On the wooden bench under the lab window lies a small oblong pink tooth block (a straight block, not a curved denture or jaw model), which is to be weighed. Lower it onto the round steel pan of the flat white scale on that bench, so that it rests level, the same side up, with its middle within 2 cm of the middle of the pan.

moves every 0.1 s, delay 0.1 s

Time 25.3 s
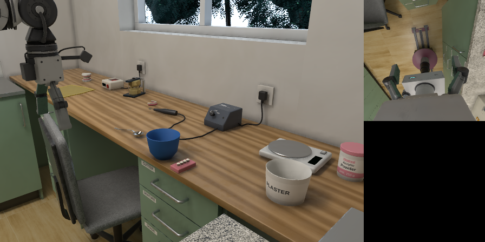C519 R426557420500600500566500425126e322461354

hold
B503500500
B511500500
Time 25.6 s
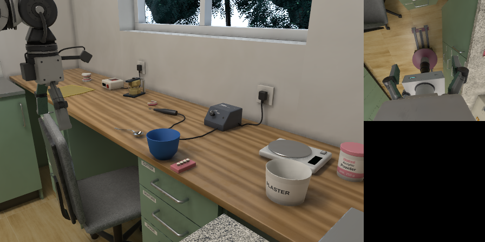C519 R426557420500600500566500425126e322461354

B523500500
B535500500
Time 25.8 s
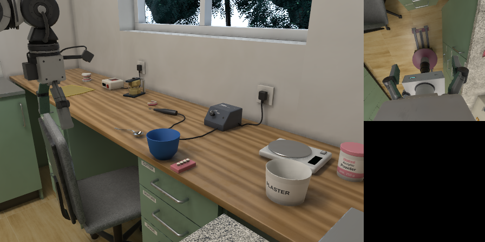C519 R427557421500600500566500425126e323461355

B545500500
B553500499
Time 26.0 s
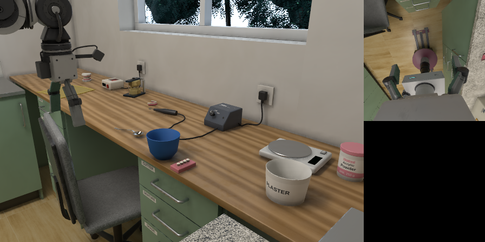C519 R433557427500600500566500425126e328461359

B560500499
B566500500
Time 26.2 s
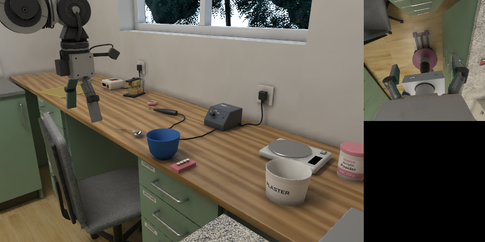C519 R442557434500600500566500425126e336461366

B569500500
B570500500
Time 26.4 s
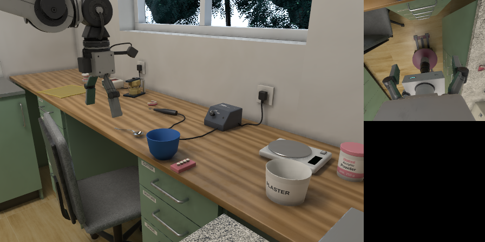C519 R453557443500600500566500425126e346461375

B568500499
B565500499
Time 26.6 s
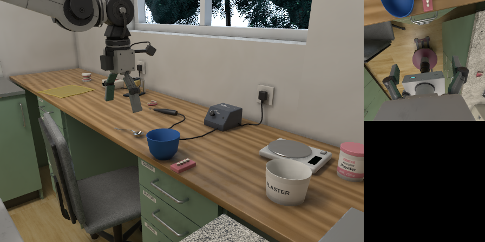C519 R464557453500600500566500425126e357461385

B560500499
B554500500
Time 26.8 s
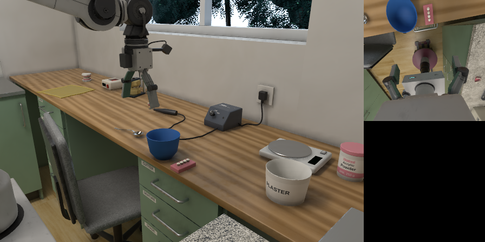C519 R472557460500600500566500425126e368461394

B545500500
B535500500
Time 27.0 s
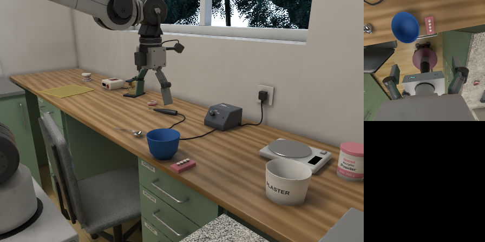C519 R482557469500600500566500425126e376461402

B524500500
B512500500
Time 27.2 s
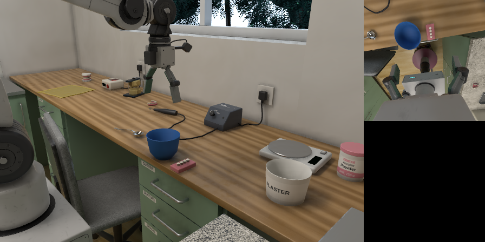C519 R487557473500600500566500425126e382461407

hold
hold
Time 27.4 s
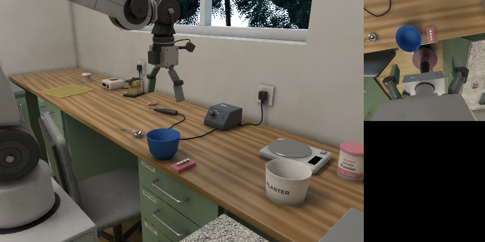C519 R489557475500600500566500425126e385461409

hold
hold
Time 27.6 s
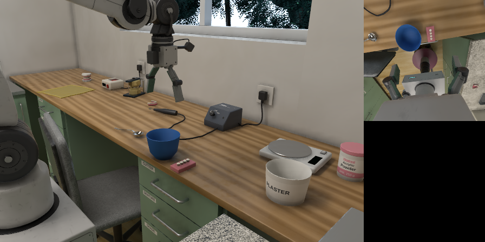C519 R488557474500600500566500425126e385461409

hold
R502503500500504500500
R504506500500509500500
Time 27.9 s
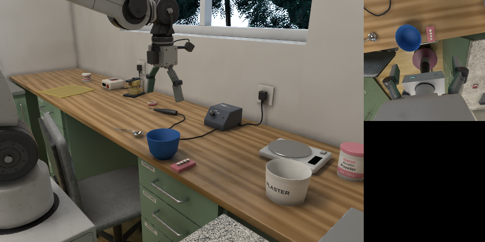C519 R488557474500600500566500425126e385461409

R507510500500515500500
R509514500500520500500
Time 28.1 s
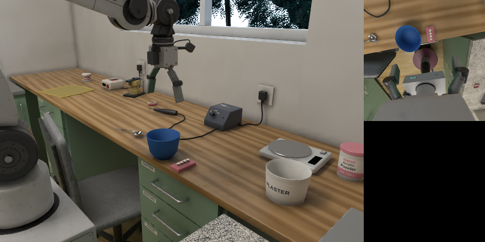C519 R489557474500600500563500422126e385461409

R511519500500523500500
R513523499500525500500
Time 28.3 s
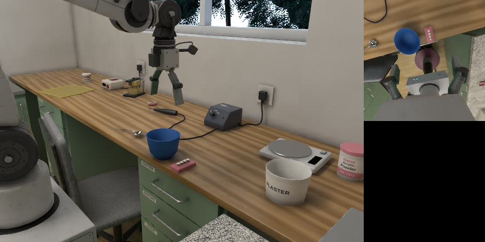C519 R490559474500600500555500417126e387461411

R514527499500526500500
R515529499500526500500
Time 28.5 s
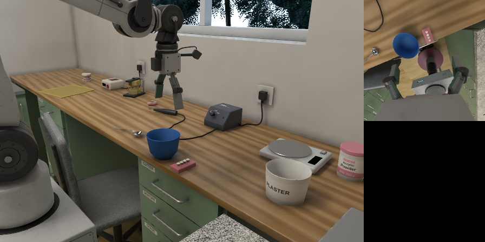C519 R492563474500600500543500410126e389461412

R515531500500526500500
R515532500500525500500
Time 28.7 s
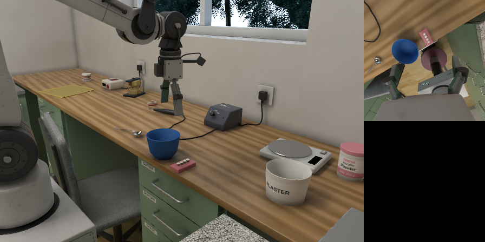C519 R494567474500600500530500404126e393460414

R514533500500525500500
R513533499500525500500
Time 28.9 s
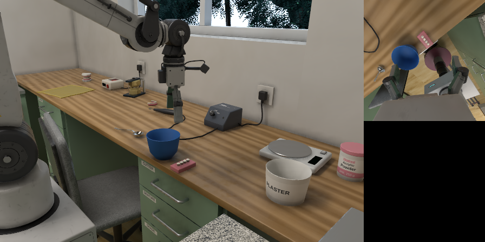C519 R497573474500600500516500401126e397460417

R512533499500526500500
R511533499500526500500
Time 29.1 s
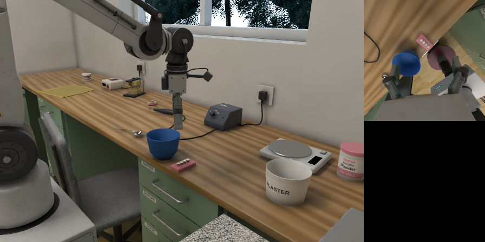C519 R499578474500600500502500400126e401461419

R510532500500526500500
R509531500500525500500
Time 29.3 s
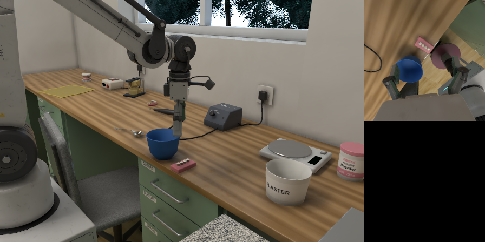C519 R501583474500600500487500401126e406461422

R507528500500525500500
R506526500500525500500
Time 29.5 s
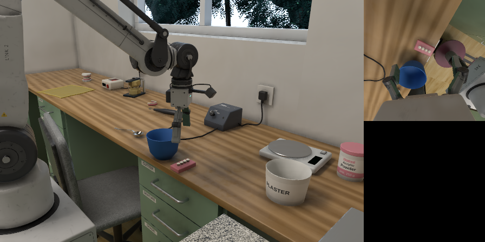C519 R502588474500600500473500404126e410462424

R505523500500526500500
R504520500500526500500
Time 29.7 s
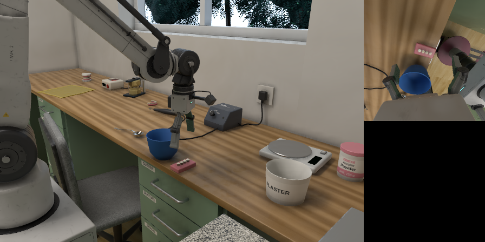C519 R503593474500600500460500408126e414462426

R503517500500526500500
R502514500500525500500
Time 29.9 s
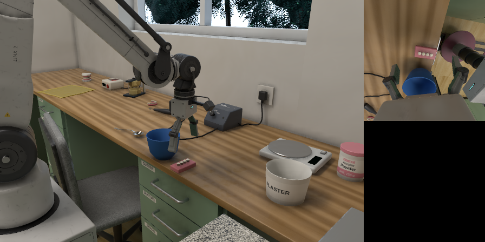C519 R504596474500600500447500415126e417463427

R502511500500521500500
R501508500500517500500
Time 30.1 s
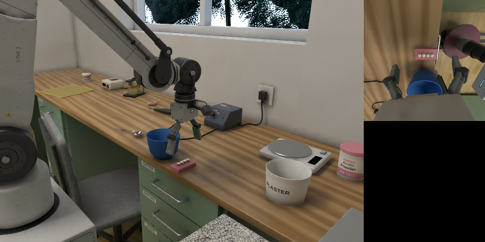C519 R505599474500600500435500424126e419463428

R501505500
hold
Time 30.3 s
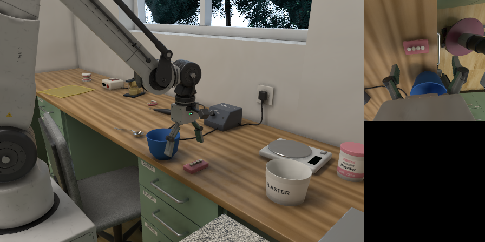C519 R505600474500600500427500431126e420464429

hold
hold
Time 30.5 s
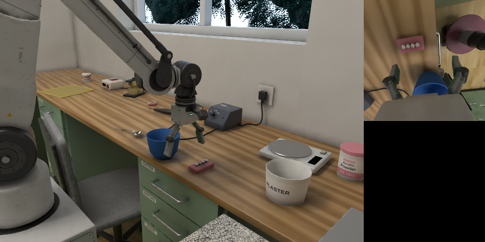C519 R505601474500600500425500434126e420464429

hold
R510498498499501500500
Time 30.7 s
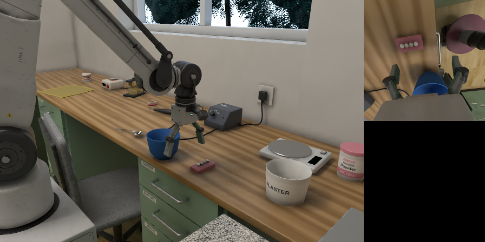C519 R505601474500600500425500434126e420464429

R521496496
R533494495
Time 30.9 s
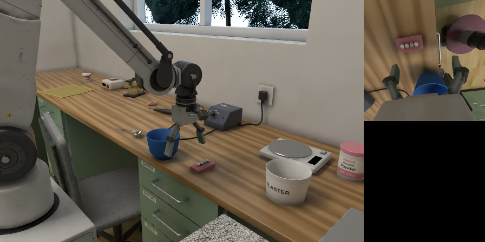C519 R506601474500600500424500435126e421464429

R539494494500501499500
R534498495
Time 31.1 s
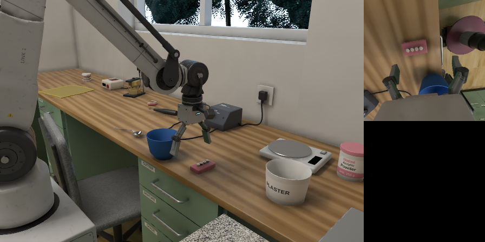C519 R512600473500600500424499435126e423464430

R525504496
R514505498
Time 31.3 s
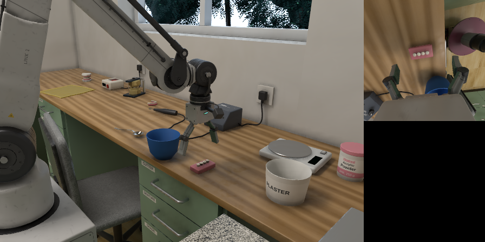C519 R517599472500600500424500436126e426465430

R506504499
R502501499500500500500
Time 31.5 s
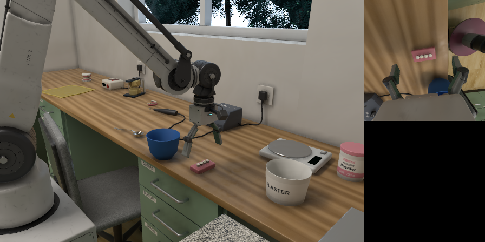C519 R520601471500600500424500436126e429466431

hold
hold
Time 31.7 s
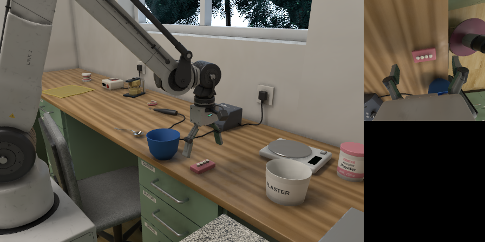C519 R520601471500600500424500436126e429466431

hold
R500507501500500500484
R501515501
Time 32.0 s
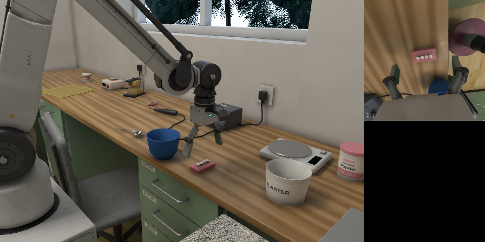C519 R520601471500600500424500436126e429466431

R501523501
R500528500
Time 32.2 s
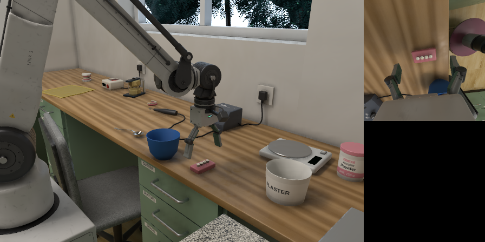C519 R520602471500600500424500436113e430467432

R500527500
R500525500
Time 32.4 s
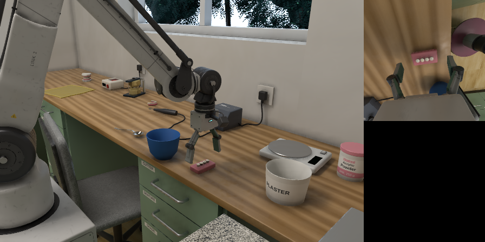C519 R520607471500600500424500436110e433468433

R500518500
R500513500500499501460
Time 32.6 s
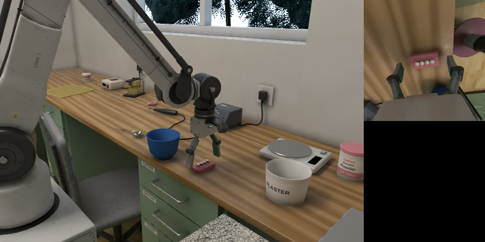C519 R520611471500600500424500436110e437469434

R500508500500499501460
R500505500500500500460
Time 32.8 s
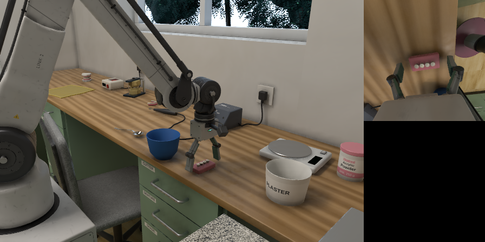C519 R520613471500600500424500435108e438470435

R500502500500500500460
R499501500500500500460
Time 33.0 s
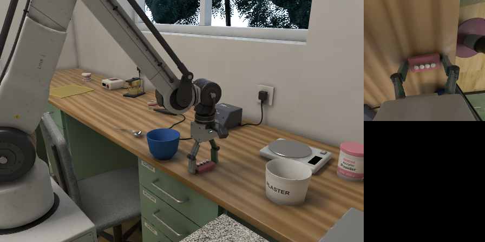C519 R520614471500600500424500435085e439471436

R500500500500500500490
R500500500500500500490
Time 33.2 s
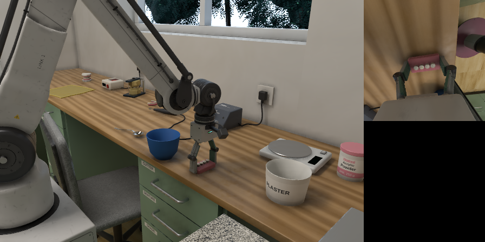C519 R520615471500600500424500435077e439471436

R500500500500500500490
hold
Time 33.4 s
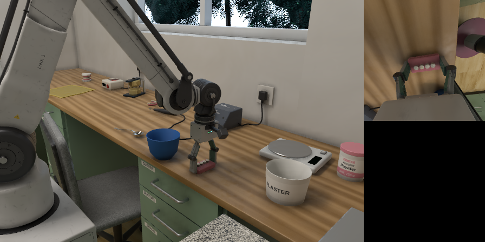C519 R520615471500600500424500435077e439471436

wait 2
R501492500
R503482501
R511469503
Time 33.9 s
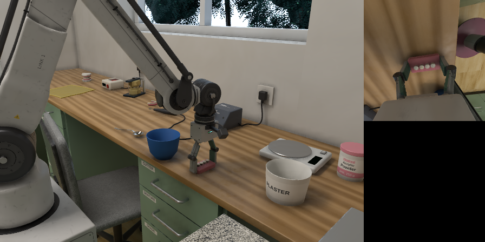C519 R520614471500600500424500435077e439471436

R522460507
R538459511
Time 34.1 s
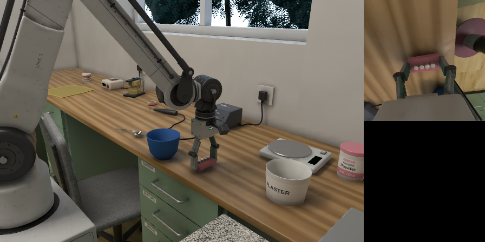C519 R521610472500600500424500435077e437470434

R551463515
R562471518
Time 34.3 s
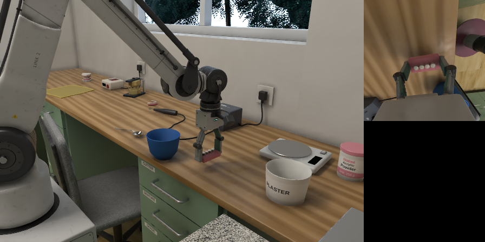C519 R526603473500600500424499435077e436469434

R568479520
R571487520
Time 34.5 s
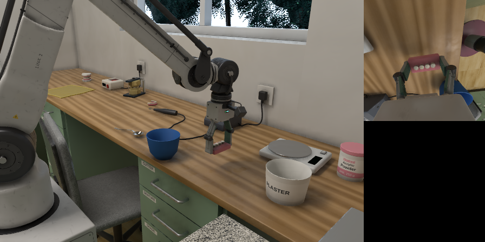C519 R535598476499600500424499435077e439471435

R573493521
R573497521
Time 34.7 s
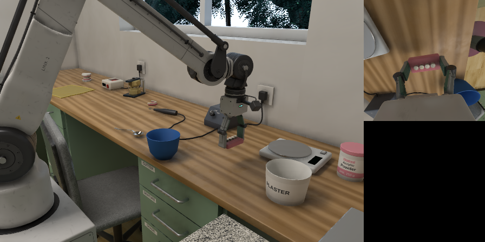C519 R546595479499600500424499435077e446474437

R573499521
R573502521
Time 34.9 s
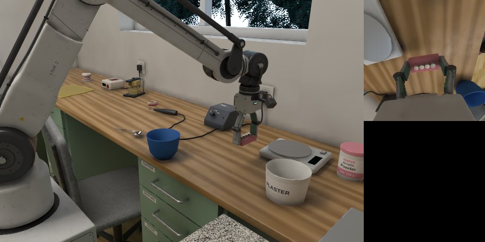C519 R558594482499600500424499435077e453479440

R573504521
R570507520
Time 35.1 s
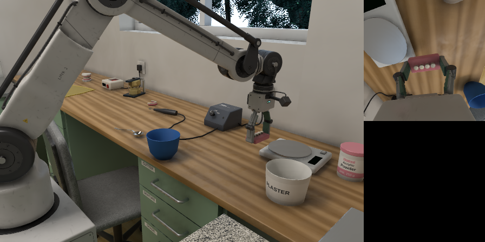C519 R570594485499600500424499435077e462485442

R566510519
R557513517
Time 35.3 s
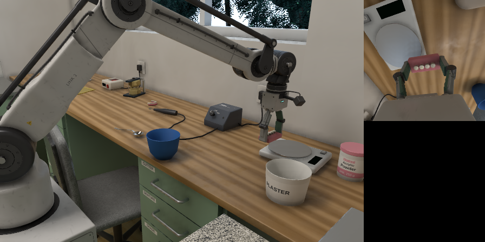C519 R581595488499600500424499435077e470493445

R547516514
R532518510
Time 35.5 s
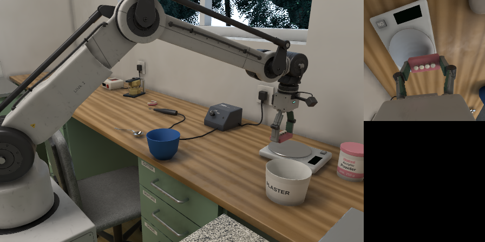C519 R591597491499600500424499435077e477502448

R519517506
R509512503
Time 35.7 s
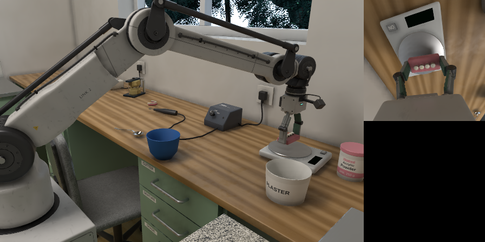C519 R598599493499600500424499435077e482508449

R504506501
hold
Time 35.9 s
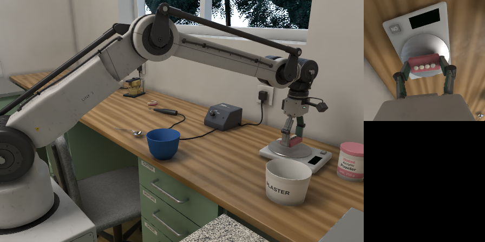C519 R600602494500600500424500435077e484511450

hold
hold
